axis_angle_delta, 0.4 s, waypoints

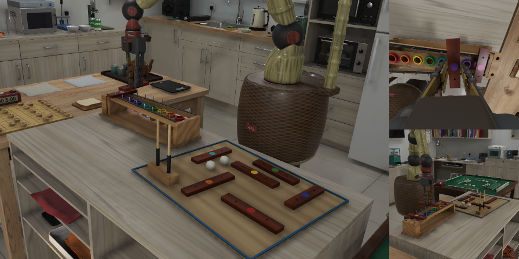R 556 -353 194, 0 1 -100, 27 -96 -1, 33. Base. Camera 1350 944 607, -61 -70 -38, -76 64 5

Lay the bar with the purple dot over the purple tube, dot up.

position: -1.1 -5.8 -2.1; rotation: -0.06 -0.05 -1.00 5.9; gripper: 0.0
base: 0.1 0.0 0.0
